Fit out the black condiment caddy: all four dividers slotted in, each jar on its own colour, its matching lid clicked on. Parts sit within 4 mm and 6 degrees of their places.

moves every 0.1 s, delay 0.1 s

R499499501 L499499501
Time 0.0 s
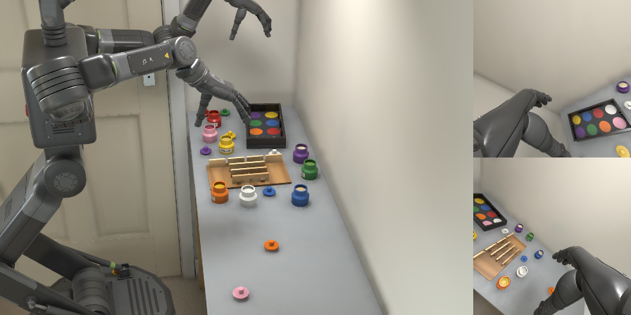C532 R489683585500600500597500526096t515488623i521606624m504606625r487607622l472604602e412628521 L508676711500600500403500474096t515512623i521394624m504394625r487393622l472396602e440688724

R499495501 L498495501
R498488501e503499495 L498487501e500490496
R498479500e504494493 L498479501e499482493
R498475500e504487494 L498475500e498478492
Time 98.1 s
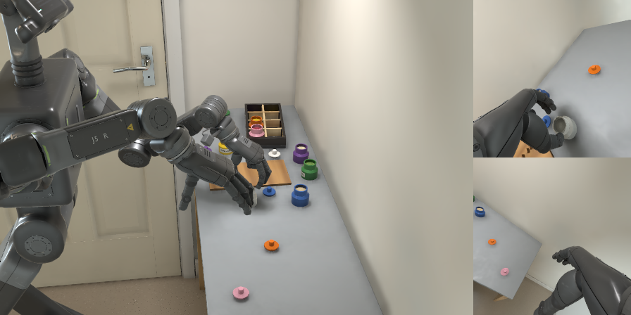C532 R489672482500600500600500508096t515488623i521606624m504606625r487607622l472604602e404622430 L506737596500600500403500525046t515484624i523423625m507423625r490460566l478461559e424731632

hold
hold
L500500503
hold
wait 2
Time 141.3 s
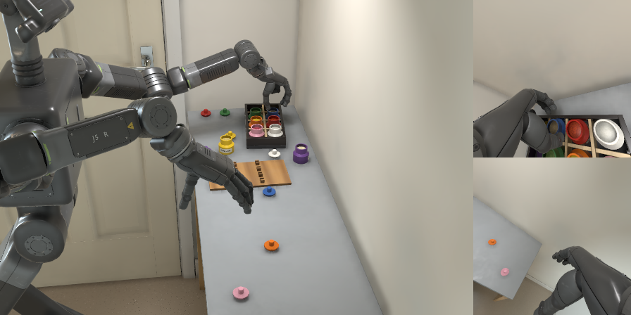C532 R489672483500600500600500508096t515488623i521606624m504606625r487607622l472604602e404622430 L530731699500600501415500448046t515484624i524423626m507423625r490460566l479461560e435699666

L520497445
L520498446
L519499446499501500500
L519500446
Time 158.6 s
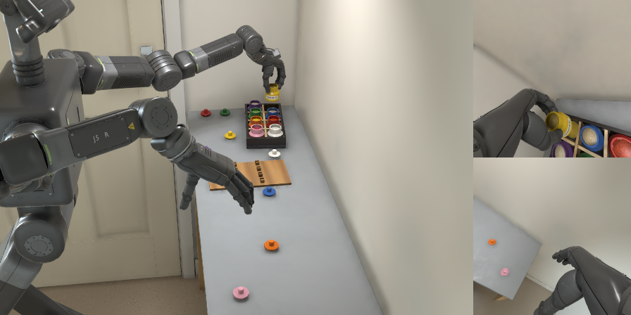C532 R489672482500600500600500508096t515488623i521606624m504606625r487607622l472604602e404622430 L527726721500600500430499428030t516477624i524432625m506431625r490458556l478458551e442686666

L499502499
hold
hold
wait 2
L499498499
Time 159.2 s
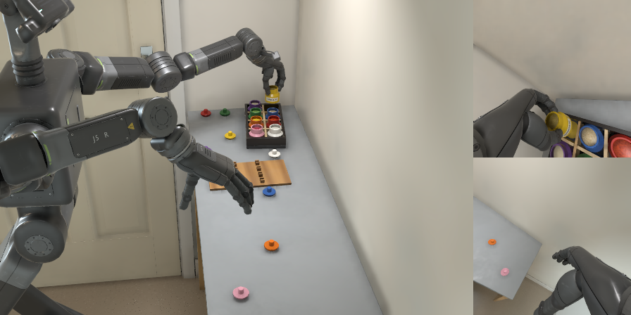C532 R489672482500600500600500508096t515488623i521606624m504606625r487607622l472604602e404622430 L527728721500600500430500428030t516477624i524432625m506431625r490457556l478458551e442687666

hold
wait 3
L499498499
hold
hold
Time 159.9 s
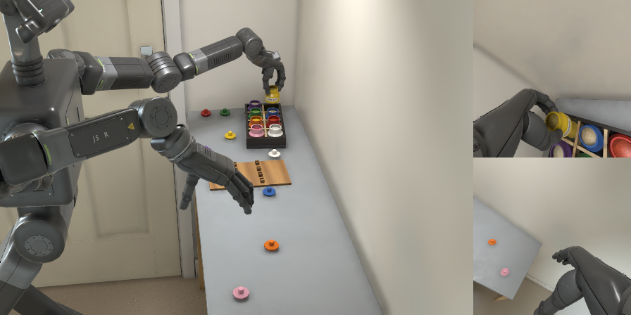C532 R489672482500600500600500508096t515488623i521606624m504606625r487607622l472604602e404622430 L527728721500600500430500428030t516477624i524432625m506431625r490457556l478458551e441687666

hold
L498508501
L498516501
L498521500
L499518500
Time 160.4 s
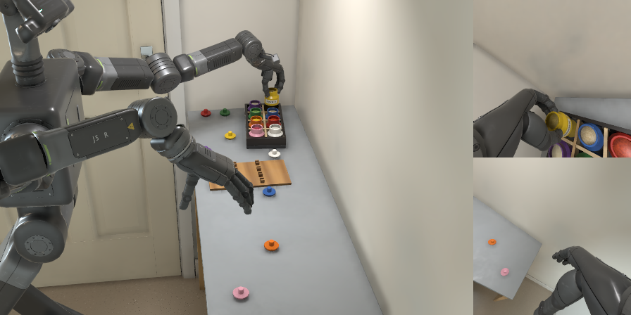C532 R489672482500600500600500508096t515488623i521606624m504606625r487607622l472604602e404622430 L527731721500600500430500428030t516477624i524432625m506431625r490457556l478458551e441688666

L499517500
L499515500
L499513500t500482495i498510497
L499510500
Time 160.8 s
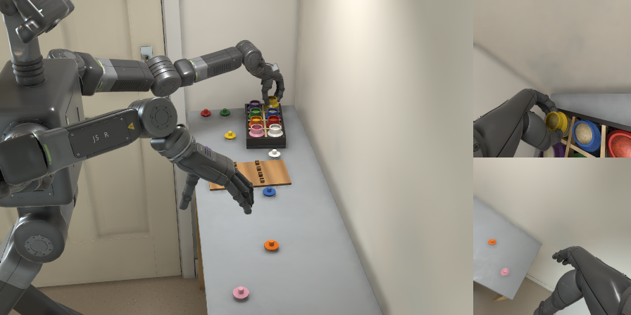C532 R489672483500600500600500508096t515488623i521606624m504606625r487607622l472604602e404622430 L527739722500600500430500428030t516477624i524432625m506431625r490457556l478458551e441690665

L499505499
hold
hold
hold
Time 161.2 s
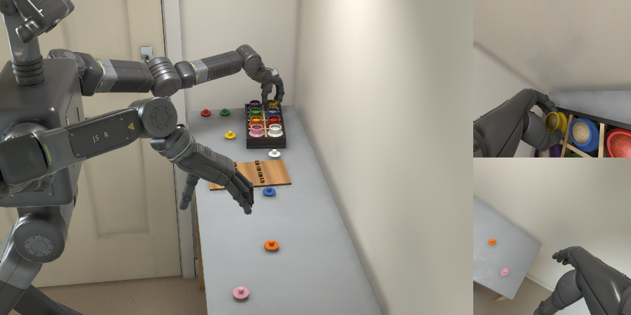C532 R489672482500600500600500508096t515488623i521606624m504606625r487607622l472604602e404622430 L527742721500600500430500428030t514477624i524432625m506431625r490457556l478458551e442691664

Lt501491498i499504499m500504499
Lt501500500i500501500m500501500
Lt500501500i500499500m500499500
Lt500501500i500498500m500498500
Lt500501500i500498500m500498500
Lt500502500i500497500m500497500
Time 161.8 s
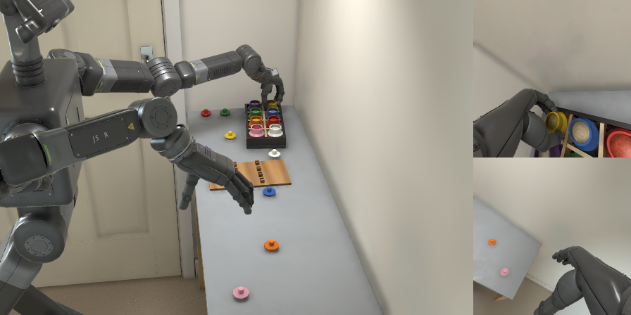C532 R489672482500600500600500508096t515488623i521606624m504606625r487607622l472604602e404622430 L526742721500600500430500428036t514480624i524429625m506428625r490457556l478458551e442691664

Lt500503500
Lt500502500i500497500m500498500r500501502l500501501
Lr500502506l500500503
Li500498500r500501504l501502505
L500498500t501500500r500501503l500501503
Lr500501505l501502503
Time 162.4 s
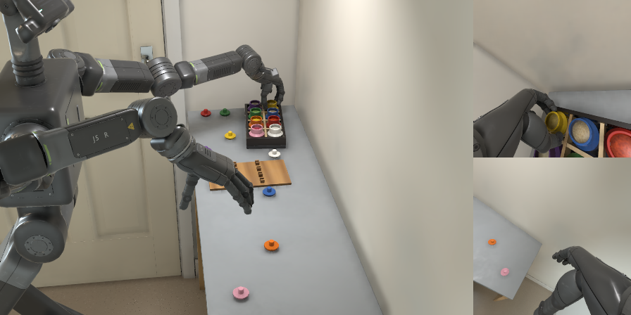C532 R489672482500600500600500508096t515488623i521606624m504606625r487607622l472604602e404622430 L526742721500600500430500428041t514482624i524426625m506426625r490459560l478459554e442691664

Ll501501503
L499498499r500499503
L499496499r500500502l500500502
L499494500
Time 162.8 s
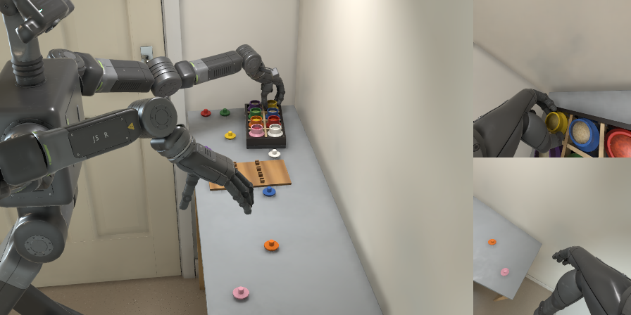C532 R489672482500600500600500508096t515488623i521606624m504606625r487607622l472604602e404622430 L527742721500600500430500428041t515482624i524425625m506426625r490460565l479461558e442691664

L499490500l500500501
L499485500
L496481497t500495500i500506500m500506500
L490478491t500489500i500511500m500510500
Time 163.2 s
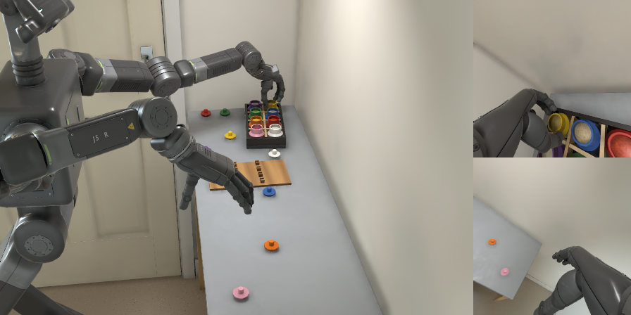C532 R489672482500600500600500508096t515488623i521606624m504606625r487607622l472604602e404622430 L526738721500600500430500428041t515482624i524425625m506426625r490460566l479461559e441690665

L480480482t500497500i500502500m500501500
L470486473t501491499i499504499m500504499r500499498l500500498
L463492467t500499500i500503500m501504500r500499500l500500501e455530515
L460496464t500498500l500500501
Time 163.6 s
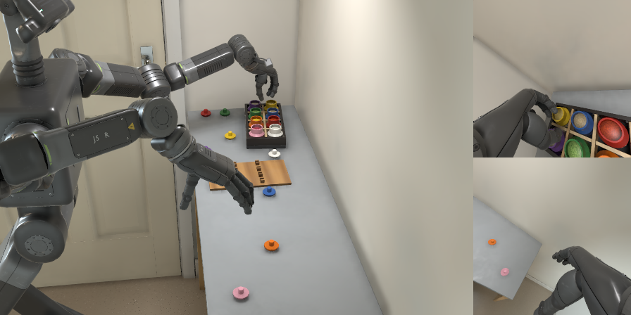C532 R489672482500600500600500508096t515488623i521606624m504606625r487607622l472604602e404622430 L520731715500600501430501428027t515474624i524432625m506431625r490460566l479461559e430700669

L459499462i500499500m501500500r500500501
L460501462t500492499i499503499m499503499r500500499l500500499
L461506463t500498500i500501500m499500500r500501500l501500500
L464516466t500497499i500503499m500503499l500500499
